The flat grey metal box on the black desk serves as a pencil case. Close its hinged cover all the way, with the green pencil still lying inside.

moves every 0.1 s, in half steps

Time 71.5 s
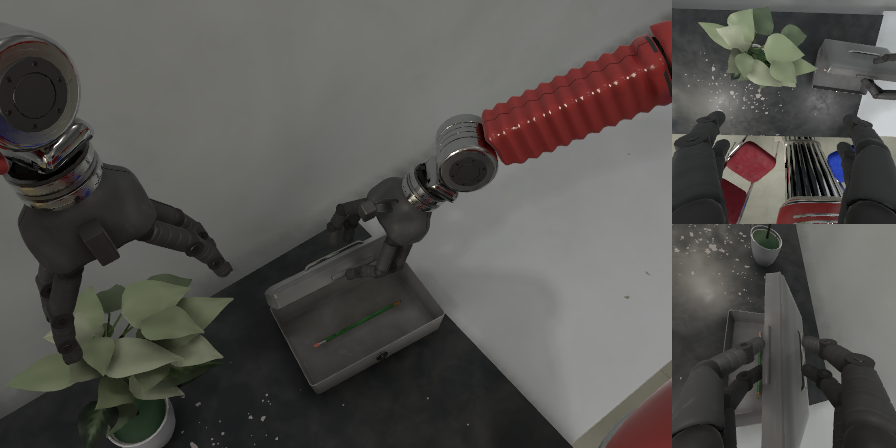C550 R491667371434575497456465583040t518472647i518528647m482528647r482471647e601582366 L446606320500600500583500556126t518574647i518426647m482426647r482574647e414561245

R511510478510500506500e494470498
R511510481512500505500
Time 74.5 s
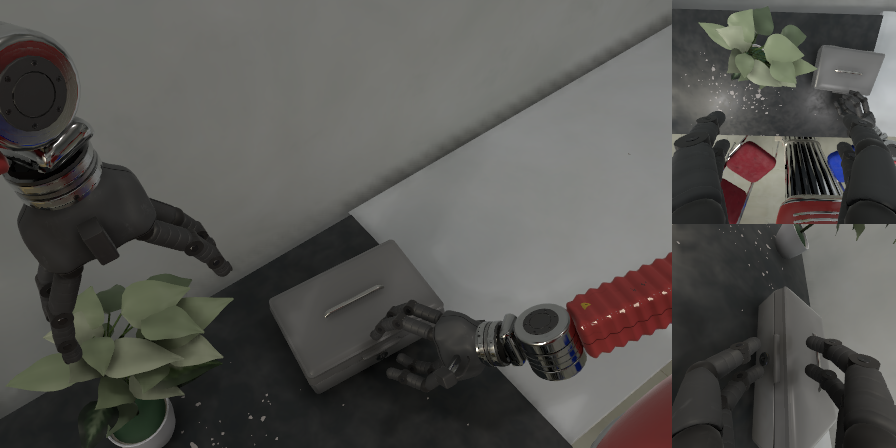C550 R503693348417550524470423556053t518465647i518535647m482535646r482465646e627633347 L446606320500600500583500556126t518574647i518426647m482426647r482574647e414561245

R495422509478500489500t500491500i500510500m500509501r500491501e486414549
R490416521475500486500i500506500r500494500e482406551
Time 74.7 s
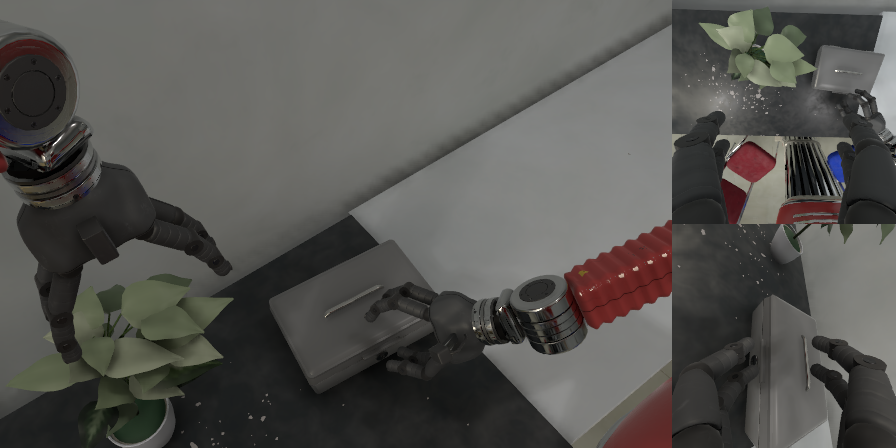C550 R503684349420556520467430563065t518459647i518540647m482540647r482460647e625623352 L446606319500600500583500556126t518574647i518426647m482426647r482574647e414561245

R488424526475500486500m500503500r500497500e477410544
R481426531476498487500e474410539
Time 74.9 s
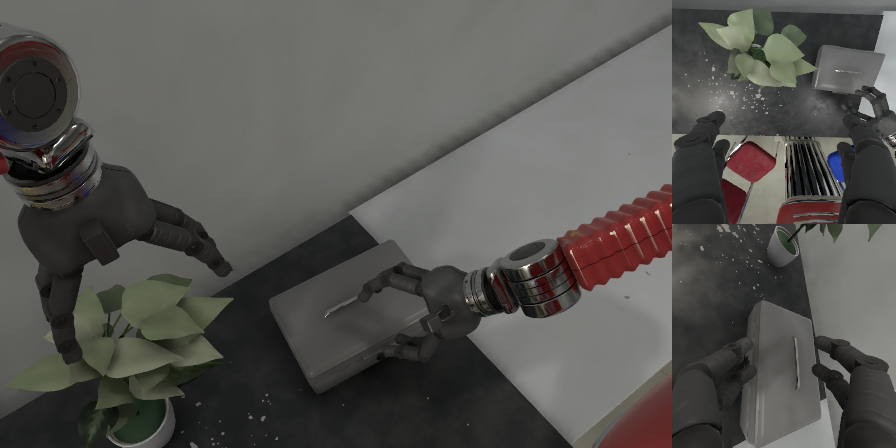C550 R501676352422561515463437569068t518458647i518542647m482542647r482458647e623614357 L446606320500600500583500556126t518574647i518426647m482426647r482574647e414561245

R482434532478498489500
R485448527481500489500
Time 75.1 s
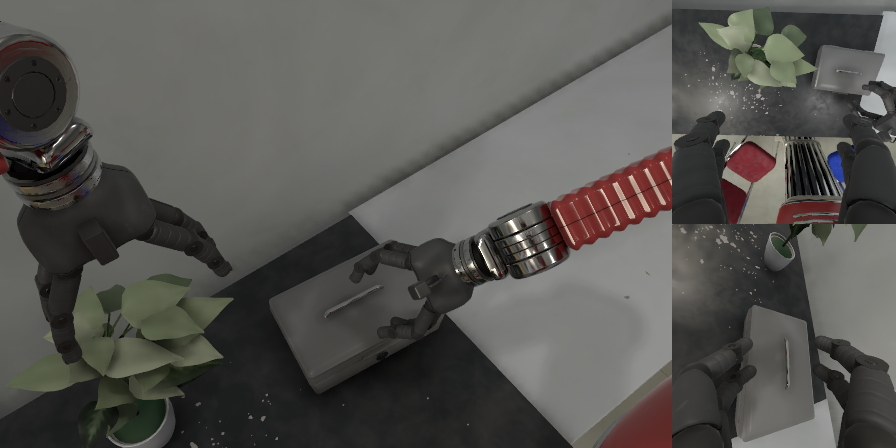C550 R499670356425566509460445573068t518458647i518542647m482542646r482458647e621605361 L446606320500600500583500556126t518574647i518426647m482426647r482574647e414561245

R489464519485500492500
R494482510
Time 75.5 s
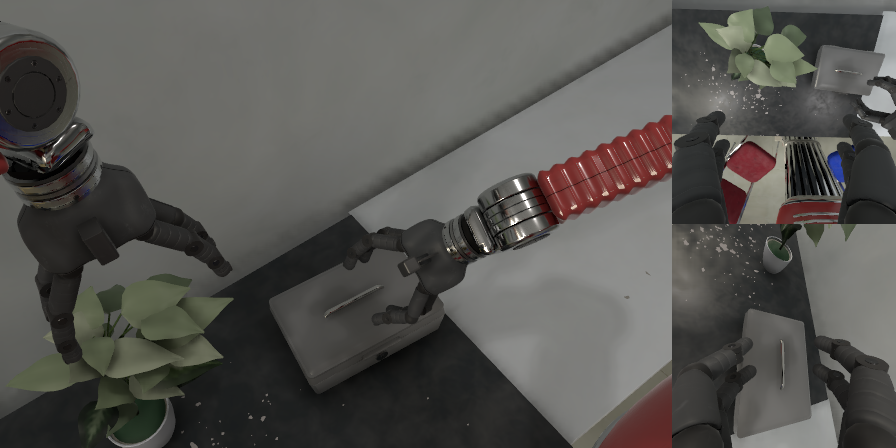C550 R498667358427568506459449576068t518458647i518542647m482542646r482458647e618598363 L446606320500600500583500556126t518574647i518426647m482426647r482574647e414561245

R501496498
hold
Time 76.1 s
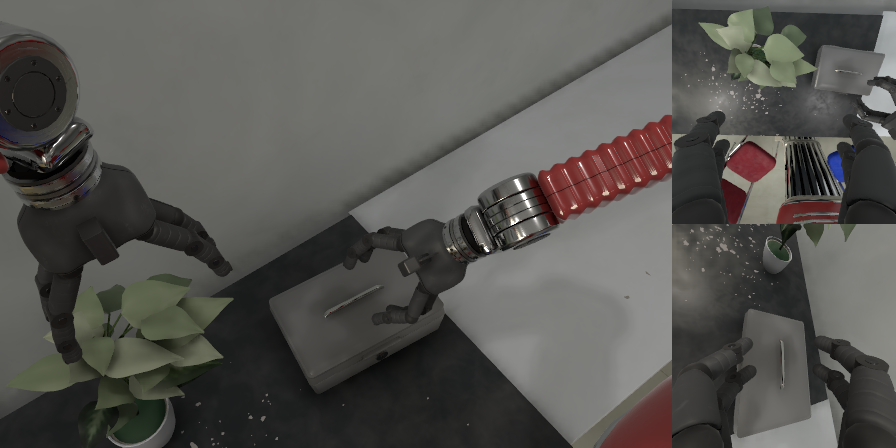C550 R498667358427568506459449576068t518458647i518542647m482542646r482458647e618598363 L446606320500600500583500556126t518574647i518426647m482426647r482574647e414561245

hold
hold
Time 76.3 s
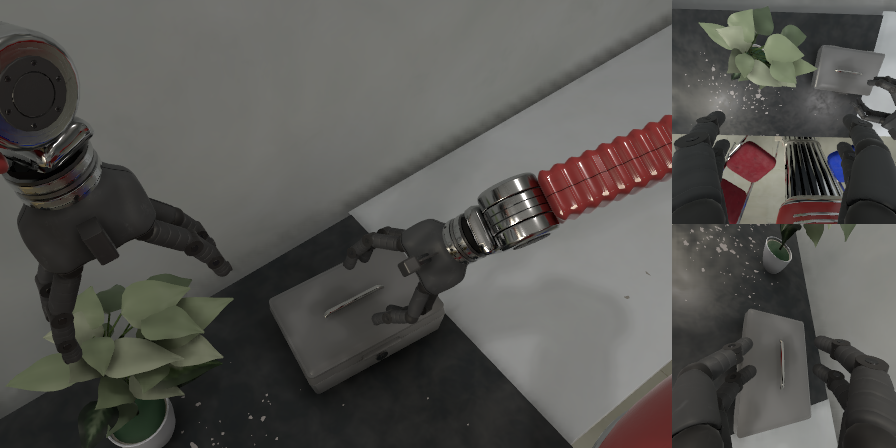C550 R498667358427568506459449576068t518458647i518542647m482542646r482458647e618598363 L446606320500600500583500556126t518574647i518426647m482426647r482574647e414561245

hold
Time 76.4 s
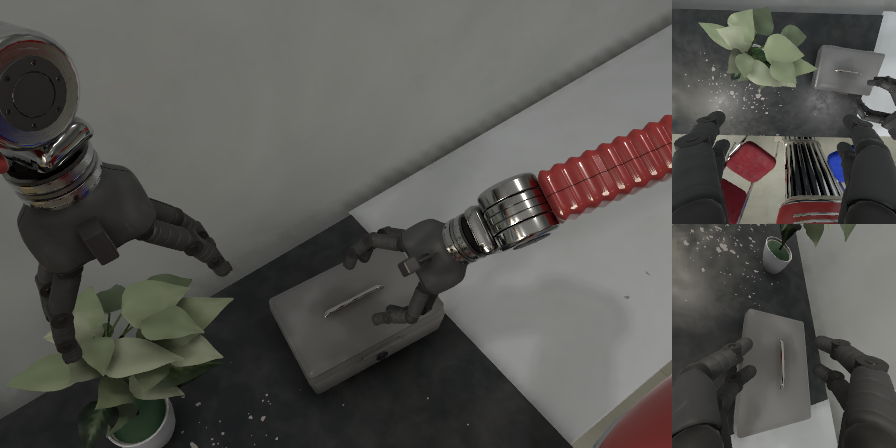C550 R498667358427568506459449576068t518458647i518542647m482542646r482458647e618598363 L446606320500600500583500556126t518574647i518426647m482426647r482574647e414561245

hold
hold
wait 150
done
